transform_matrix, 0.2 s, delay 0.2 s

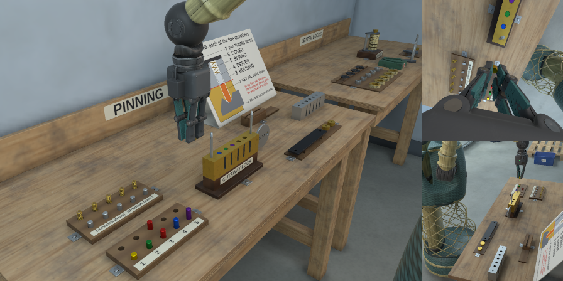R 609 -287 202, 0 0 -100, -94 33 0, 11. Camera 303 390 564, 31 -83 -46, -94 -35 -1
matrix: -0.332 -0.943 -0.004 0.609 -0.943 0.332 0.000 -0.287 0.001 0.004 -1.000 0.202; gripper: 0.011

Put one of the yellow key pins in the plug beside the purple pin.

matrix: -0.332 -0.943 -0.008 0.575 -0.943 0.332 -0.008 -0.382 0.010 0.005 -1.000 0.213; gripper: 0.008
